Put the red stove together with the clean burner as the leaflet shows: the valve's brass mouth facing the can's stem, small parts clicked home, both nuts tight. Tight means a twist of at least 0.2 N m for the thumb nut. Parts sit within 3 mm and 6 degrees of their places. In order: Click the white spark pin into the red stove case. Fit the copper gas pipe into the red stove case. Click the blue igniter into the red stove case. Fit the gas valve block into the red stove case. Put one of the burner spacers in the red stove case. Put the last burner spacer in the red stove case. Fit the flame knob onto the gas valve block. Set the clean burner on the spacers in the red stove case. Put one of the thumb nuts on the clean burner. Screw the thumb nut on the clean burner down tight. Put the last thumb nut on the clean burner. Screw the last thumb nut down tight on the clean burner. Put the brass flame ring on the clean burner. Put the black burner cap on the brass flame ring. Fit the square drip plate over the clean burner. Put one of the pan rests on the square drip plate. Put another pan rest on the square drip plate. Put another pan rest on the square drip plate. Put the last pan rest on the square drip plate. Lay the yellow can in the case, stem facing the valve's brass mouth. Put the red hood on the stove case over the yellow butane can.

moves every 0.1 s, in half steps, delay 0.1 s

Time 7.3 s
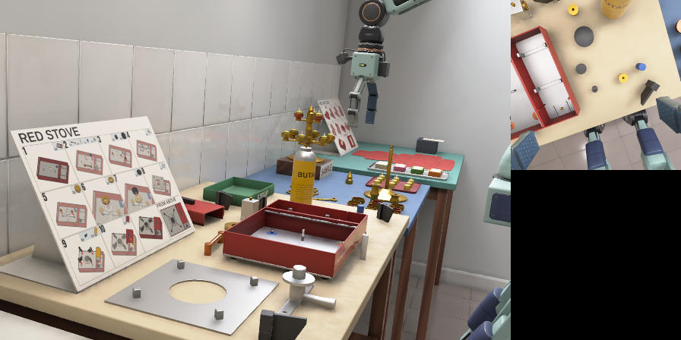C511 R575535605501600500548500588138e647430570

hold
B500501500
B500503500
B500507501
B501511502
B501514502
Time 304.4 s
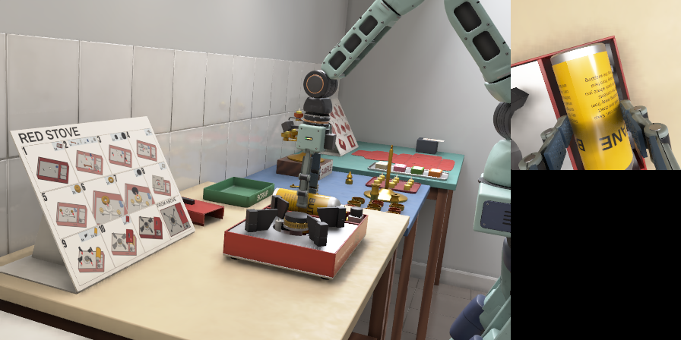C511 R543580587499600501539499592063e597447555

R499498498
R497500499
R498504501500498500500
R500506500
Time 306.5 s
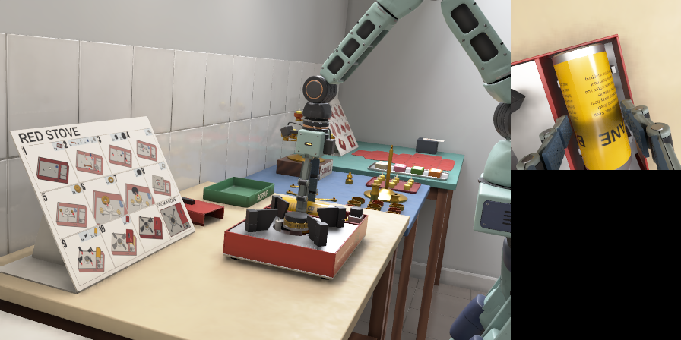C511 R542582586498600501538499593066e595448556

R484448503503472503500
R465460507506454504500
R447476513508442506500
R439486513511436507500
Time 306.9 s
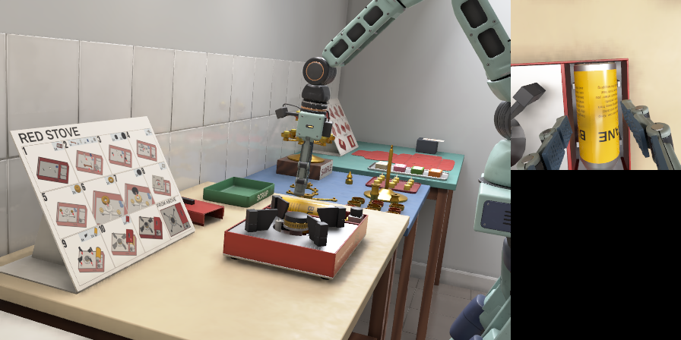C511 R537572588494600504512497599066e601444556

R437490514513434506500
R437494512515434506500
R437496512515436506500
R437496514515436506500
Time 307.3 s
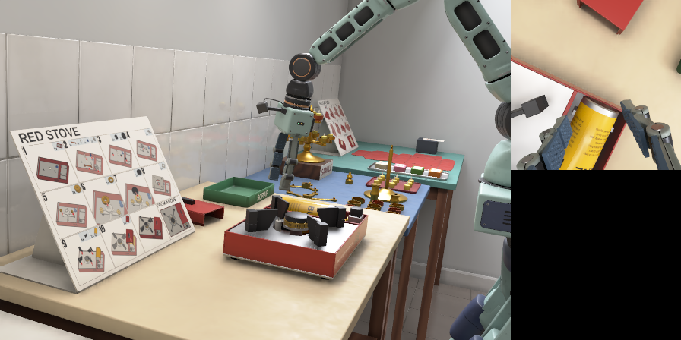C511 R521570591486599509458486590066e596447560

R435496515516436505500
R437498514518436505500
R437500514520438504500
R437500514520438504500
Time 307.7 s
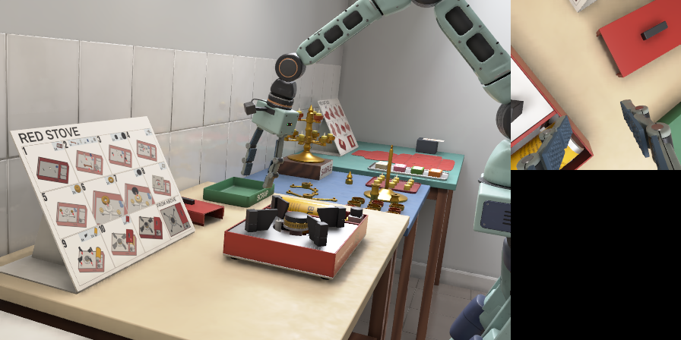C511 R508570594479597513422475557066e592452565

R435500515522438503500
R435500515524438503500
R437502512525438500500
R437504514525438500500
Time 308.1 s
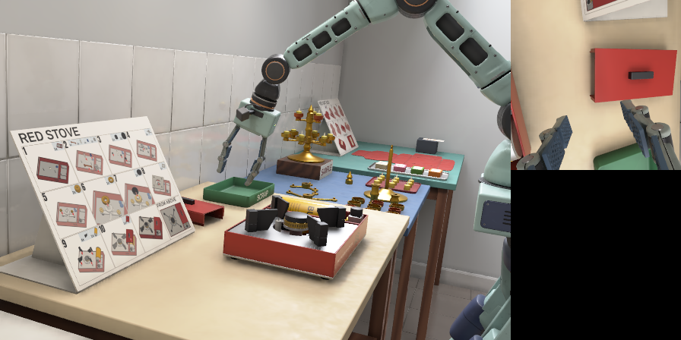C511 R494570597471594518405469510066e587458568

R437504514527438500500
R437506514527440500500
R437508514529442499500
R437512514531442498500e473538502
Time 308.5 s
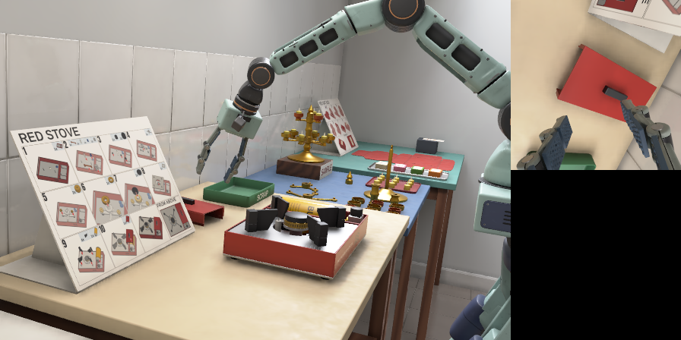C511 R480571600464591521412475461066e581466572

R440514511531442498500
R449518510528448497500
R456524512527454498500
R469528508523462499500
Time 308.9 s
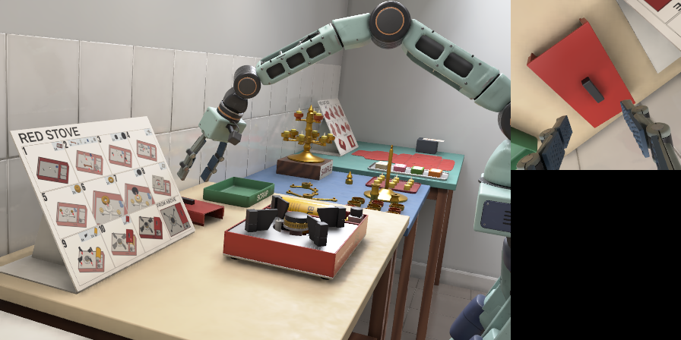C511 R468576603458587525434489425066e576476574

R480526504521470500500
R490520501515478499500
R496516499510484499500
R500510500
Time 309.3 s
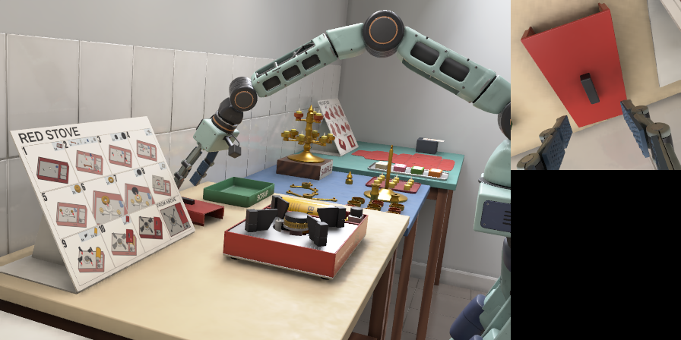C511 R465580604454585526449500414066e574479574

hold
hold
hold
R502508499500500500465
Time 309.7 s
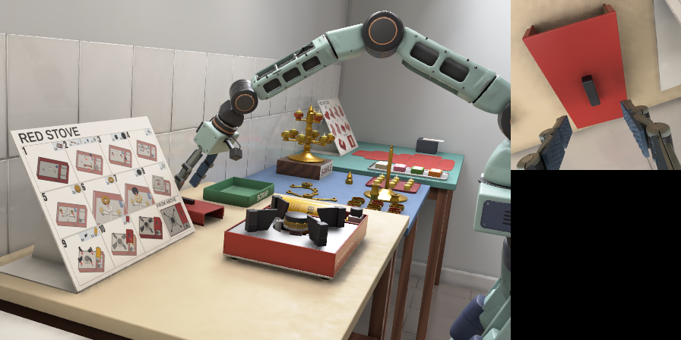C511 R465581603454585527450500414066e574479574

R503514497499500498500
R503518497
R503518497
R503522497500498500500
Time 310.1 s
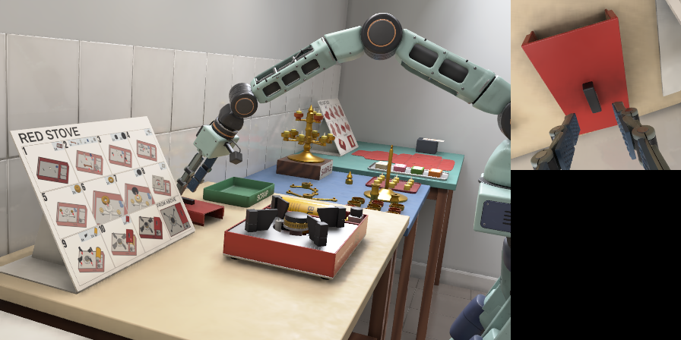C511 R466584603455585526450500414033e573480573

R502524499
R501522502
R500516500
R500508500
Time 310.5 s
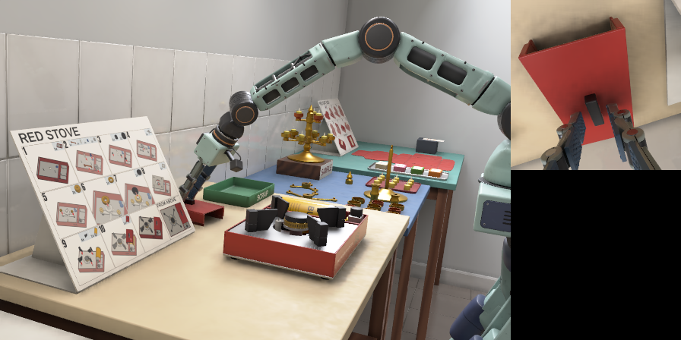C511 R466589603455585526451500413031e572483573

hold
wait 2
R500500500500500500469
hold
hold
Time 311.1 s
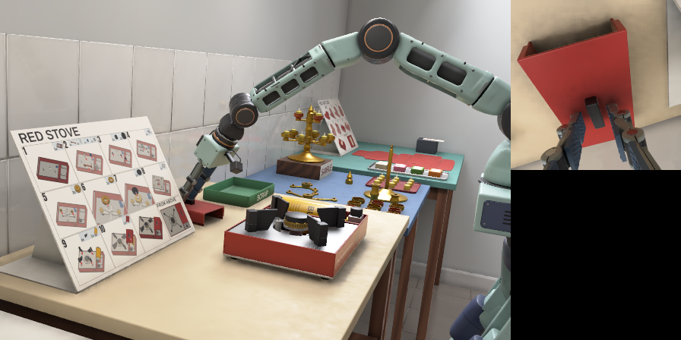C511 R466589603455585526451500413030e572483573

hold
hold
hold
R500490500497502499500
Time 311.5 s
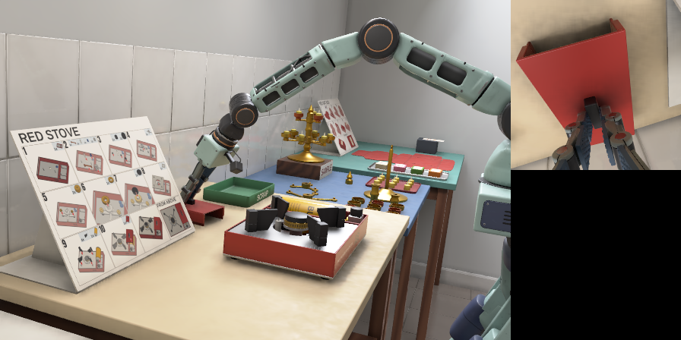C511 R466589603454585526451500413013e572483573

R500476500496506499500
R503460503491516499500
R508450504480530498500
R515448508473542494500
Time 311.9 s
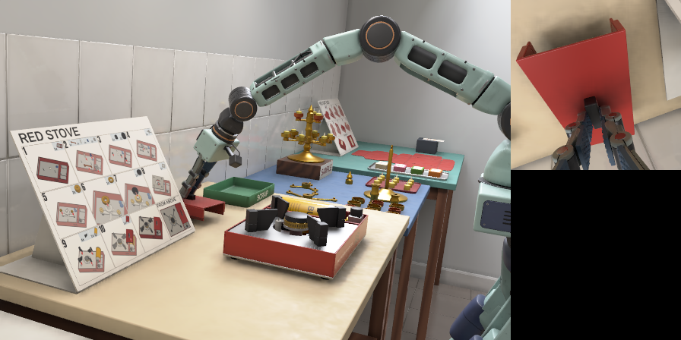C511 R467585603457586525445497416013e573481574

R527446512468550493500
R538446515468556493500
R547452514470558491500
R555458514473562488500
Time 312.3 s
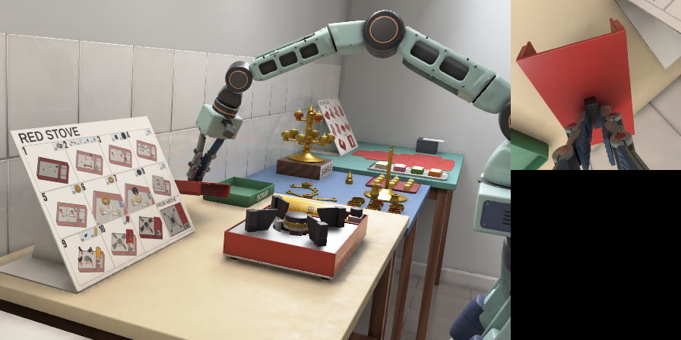C511 R473572606470594518416483449013e576477578

R561464512475562487500
R564468509477564487500
R567474506481564485500
R568480501482562485500
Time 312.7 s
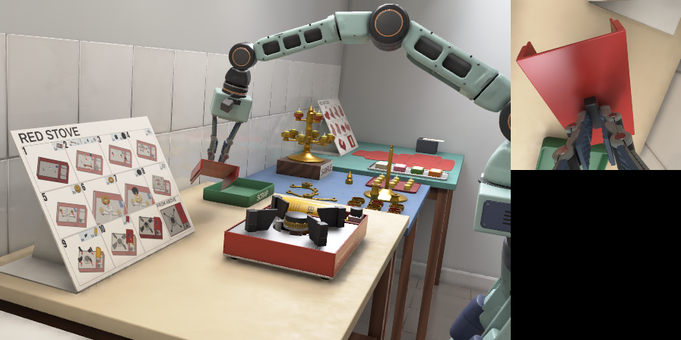C511 R486564608486598511401486496013e579473579

R569482499486562483500
R570484496487566481500
R571486492489564480500
R572490489491564478500
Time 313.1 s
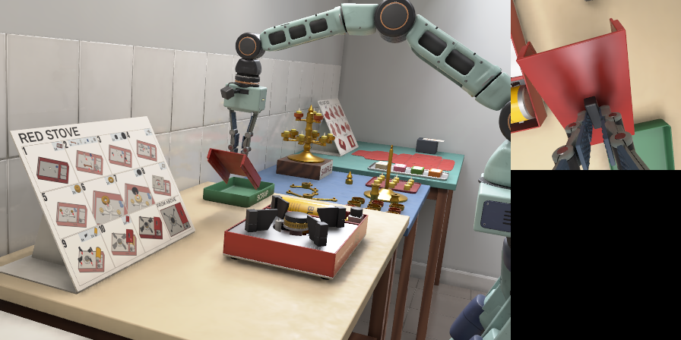C511 R501560607501600504410500544013e582468578

R569492486494562477500
R570494482498564475500
R568496478500562475500
R568498476502564474500
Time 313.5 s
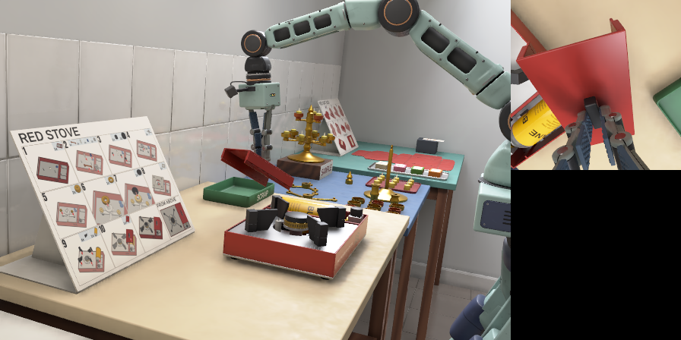C511 R516558603518598496442514580013e584465576

R565500473504562473500
R563502469508560472500
R562504463510558472500
R557506461512556471500
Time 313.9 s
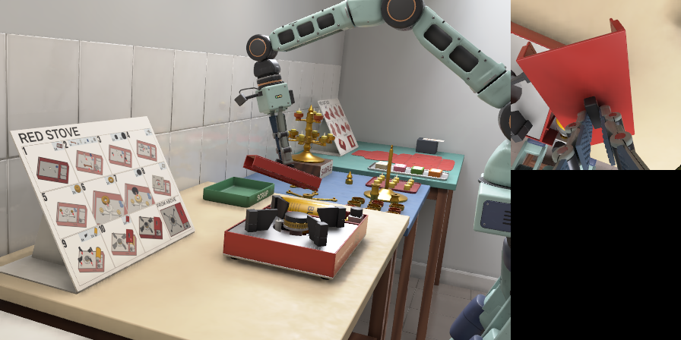C511 R531558597533594488488516598013e584463573

R547508464512552473500
R538512467511544475500e487508479
R529514472510534480500
R519516479510526484500
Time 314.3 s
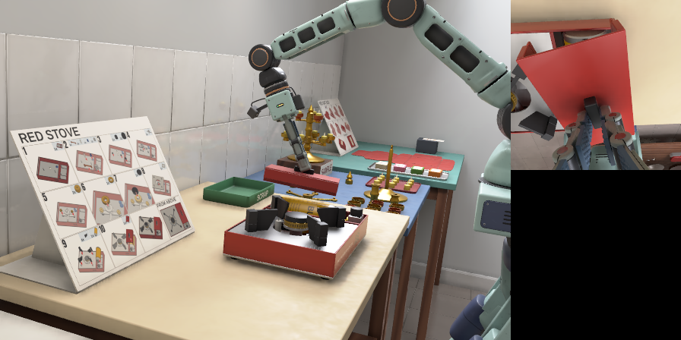C511 R540561589545588482526506596013e582464568

R511516488506520487500
R504512494504512492500
R501504497501504497500
hold
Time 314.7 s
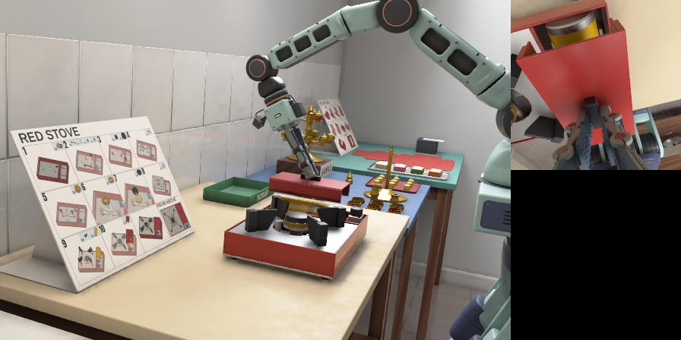C511 R542563587549585480538499592013e580466568

hold
hold
R499506503
R499514503
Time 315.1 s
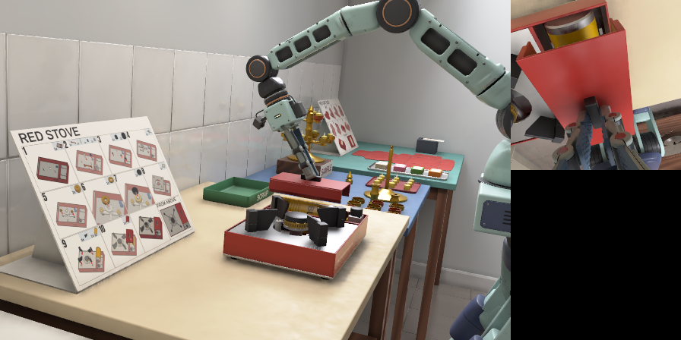C511 R542564587549585480538499592013e580466568

R498524501
R500530500
R500530500
R500526500
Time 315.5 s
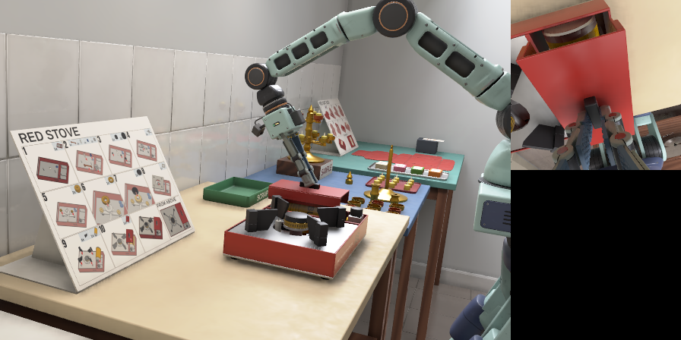C511 R542570587549585480538499592013e578469569

R500514500
hold
R500498500
hold
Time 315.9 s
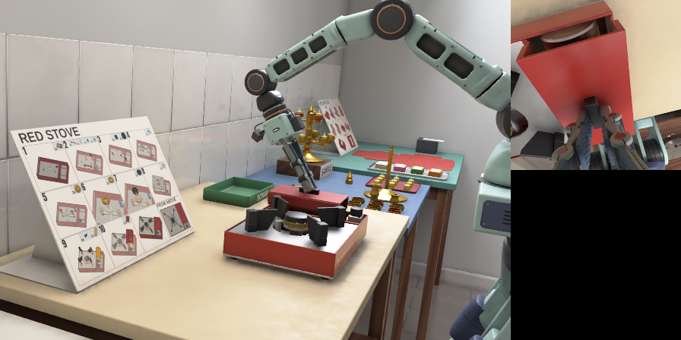C511 R542572587549585480538499592013e578470569

hold
R499502498
R499504498
R499506498
R500508500
R500510500
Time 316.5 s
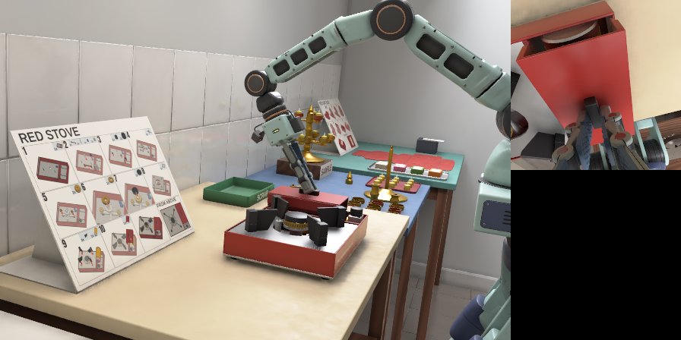C511 R542573586549585480538499592013e578470569

R500510500
R500510500
R500510500
hold
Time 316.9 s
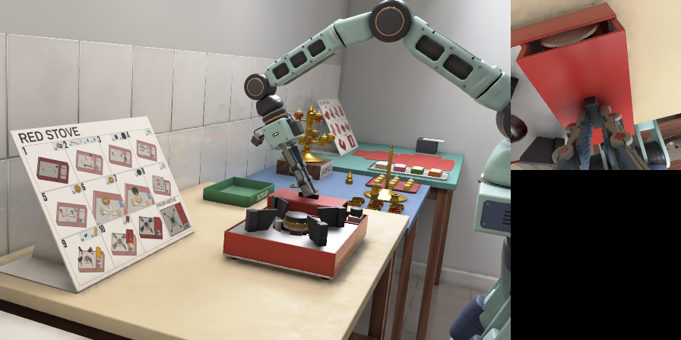C511 R542575586549585480538499592013e577471569

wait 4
R500500500
hold
hold
hold
R500500500500500500519
hold
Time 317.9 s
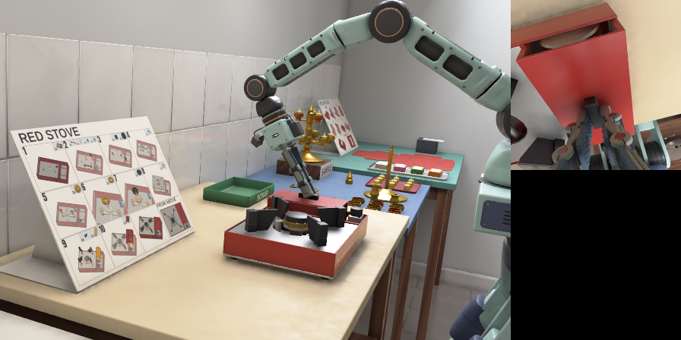C511 R542575586549585480538499592013e577471569

hold
hold
hold
hold
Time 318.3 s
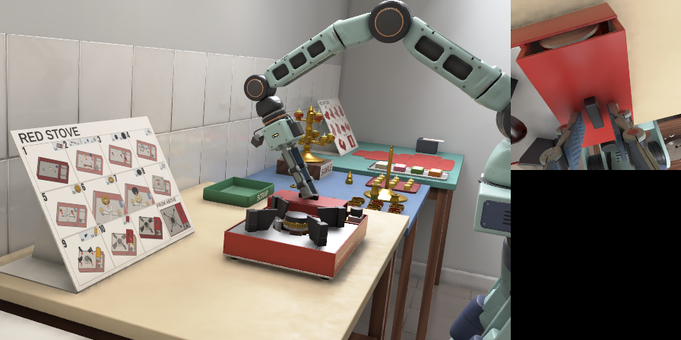C511 R542575586549585480538499592032e577471569

R500494500
R500480500
R500464500
R500446500
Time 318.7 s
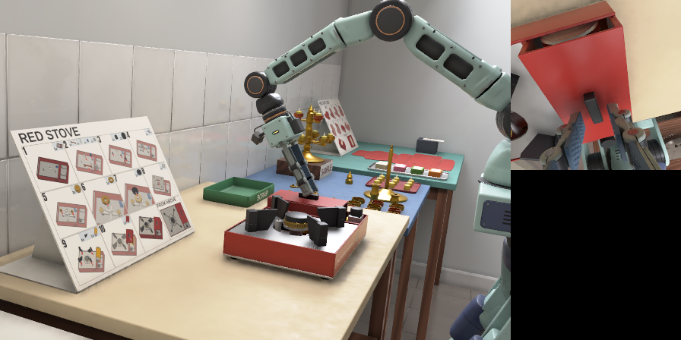C511 R542571586549585480538499592032e578469569

R500434500
R502432499
R503432501
R501432502
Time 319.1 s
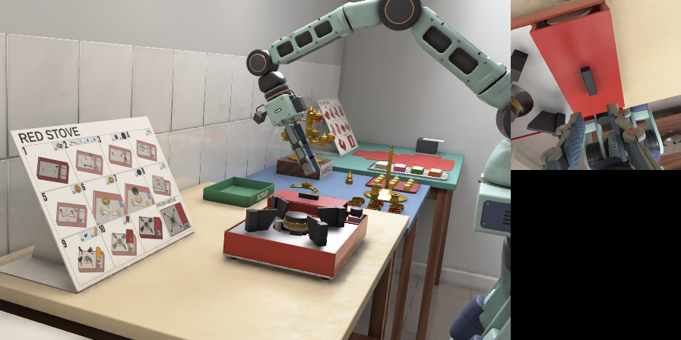C511 R542556586549585480538499592032e582463567

R500442500
R502470499
hold
hold
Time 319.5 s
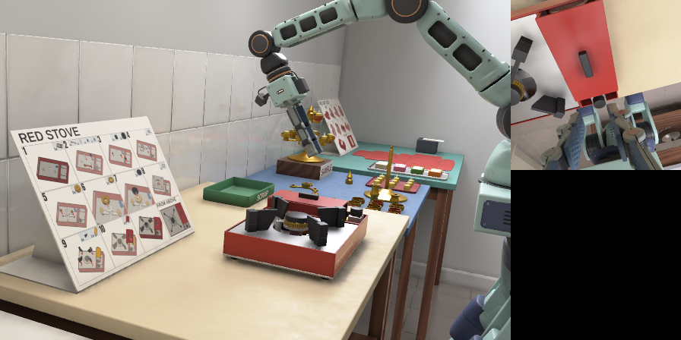C511 R542549586549585480538499592032e584460567

hold
hold
hold
hold
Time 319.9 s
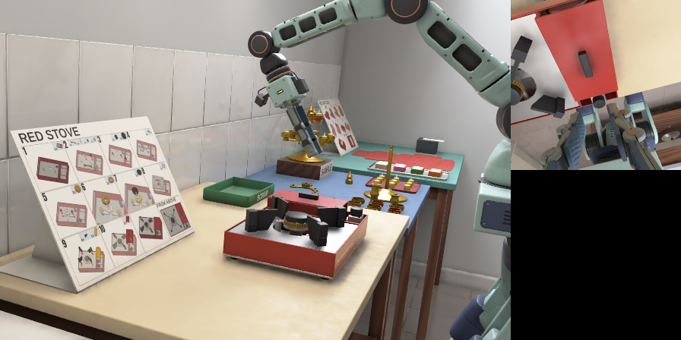C511 R542549586549585480538499592032e584461567

hold
hold
hold
hold
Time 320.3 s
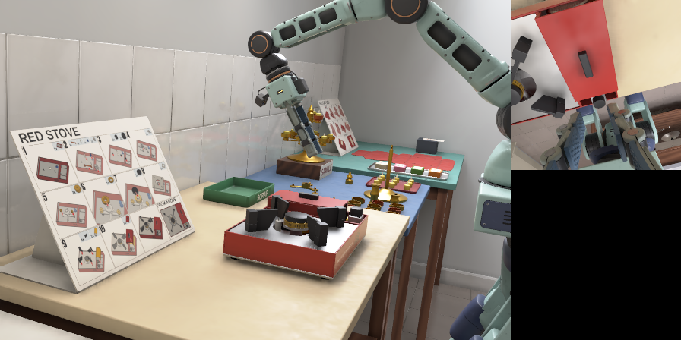C511 R542549586549585480538499592032e584461567

done
